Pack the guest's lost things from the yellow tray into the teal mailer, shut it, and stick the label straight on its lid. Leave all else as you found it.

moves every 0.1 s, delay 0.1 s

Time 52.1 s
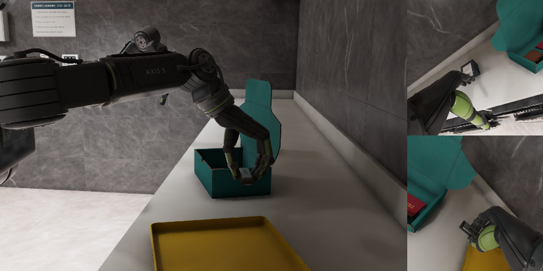C511 R526554447499600500599501516017t515531624i521564625m504563625r487561622l472561609e449512390 L488536570500600500400500491096t515512623i521394624m504394625r487393622l472396602e414529609

R498491553501496500500
R497493554500497499500
R495497554
R495500553e513495541
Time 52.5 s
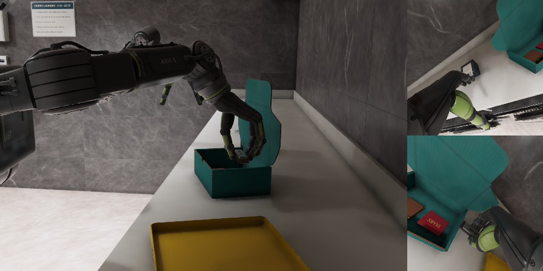C511 R525551471500600500598500522017t515531624i521564625m504563625r487561622l472561609e456509406 L488536570500600500400500491096t515512623i521394624m504394625r487393622l472396602e414529609

R496509548
R497519540
R498530524
R499536508
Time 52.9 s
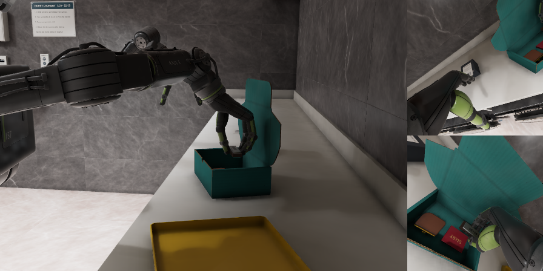C511 R523559491499600500598501522017t515531624i521564625m504563625r487561622l472561609e460512419 L488536571500600500400500491096t515512623i521394624m504394625r487393622l472396602e414529609

R500532500
R499524498e501509500
R499515499e501506501
R499509499t499509497i500495498m500498499e501506501
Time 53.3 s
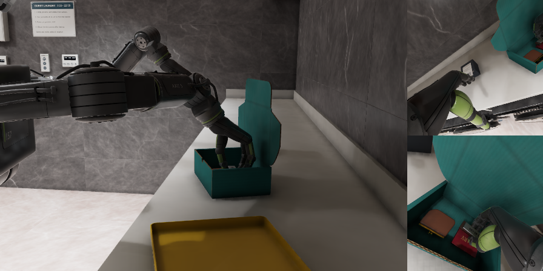C511 R524570491499600500598501521017t515531624i521564625m504563625r487561622l472561609e461517419 L488536570500600500400500491096t515512623i521394624m504394625r487393622l472396602e414529609

Rt500503499i500498499m500499499r500499500e500502500
Rt500499500i500501500m500501500r500501500l500501500
R499498499t500497500i500503500m500503500r500503500l500504500
Rt500496500i500505500m500505500r500505500l500506500
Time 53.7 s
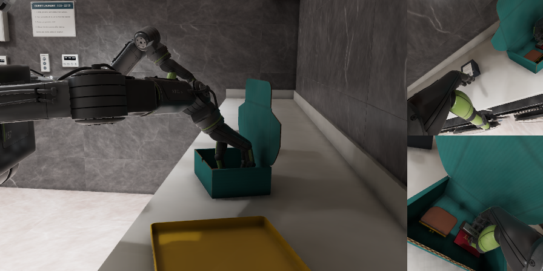C511 R524572491500600500598500521021t515529624i521565625m504564625r487562622l472562609e461518419 L488536570500600500400500491096t515512623i521394624m504394625r487393622l472396602e414528609

Rt500493500i500507500m500507500r500510500l500510500
Rt500495500i500504500r500508500l500509500
hold
hold
